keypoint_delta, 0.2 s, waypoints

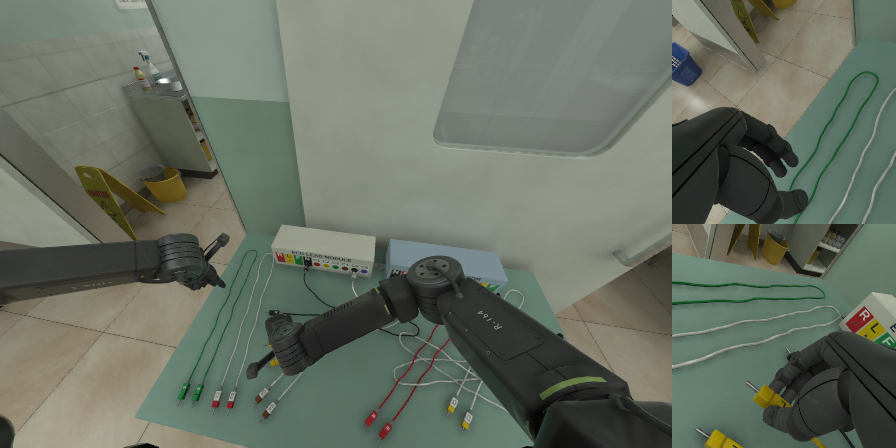R -160 639 198, -14 99 -9, -45 1 89, 8, tips 13 30 104, 20 51 105, 5 50 106, -8 35 48, -18 34 44. L -305 521 301, 30 95 0, 84 -26 -48, 19, tips 13 -23 104, 20 -55 105, 5 -55 105, -8 -34 55, -18 -33 50. Base. Camera 694, 0 71 70, 100 0 0

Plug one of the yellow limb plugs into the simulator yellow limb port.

R559483513487496493500498480t500517494i499492497m500491496r500500500l500501499 L500500500504499498496501502t500500500i500500500m500499500r500500500l500500500 B500500500
